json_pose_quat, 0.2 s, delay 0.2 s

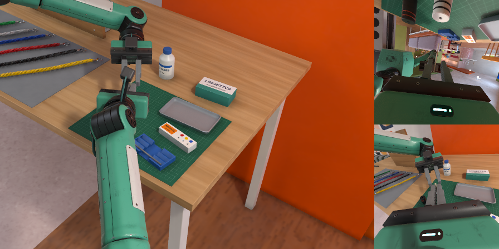R 382 452 947, 13 96 -25, 99 -14 0, 3. L 383 520 923, 0 -95 -32, 100 0 0, 22. Camera 415 -377 1552, 10 75 -65, 99 -8 7
{"right": {"position": [0.382, 0.452, 0.947], "rotation": [0.401, -0.598, -0.520, -0.460], "gripper": 0.003}, "left": {"position": [0.383, 0.520, 0.923], "rotation": [0.414, 0.573, 0.575, -0.412], "gripper": 0.022}}

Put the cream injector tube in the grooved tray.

{"right": {"gripper": 0.000}, "left": {"position": [0.383, 0.515, 0.924], "rotation": [0.429, 0.561, 0.564, -0.429]}}
